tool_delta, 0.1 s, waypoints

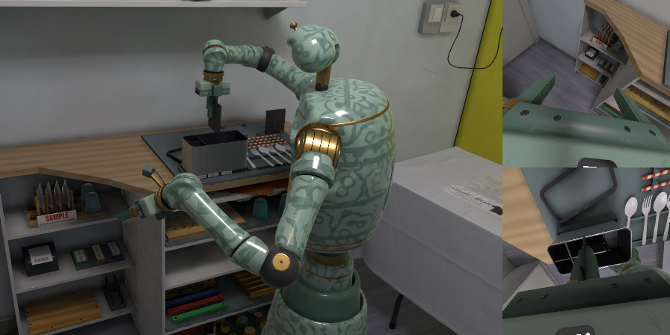R -97 574 1662, -1 100 0, 89 1 46, 2. L -253 689 1184, -64 57 52, 62 -1 78, 110. Base. Camera 782, 3 42 91, 100 -7 0

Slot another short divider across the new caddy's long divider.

R491500504500501501498 L501500500500499499500 B500500500
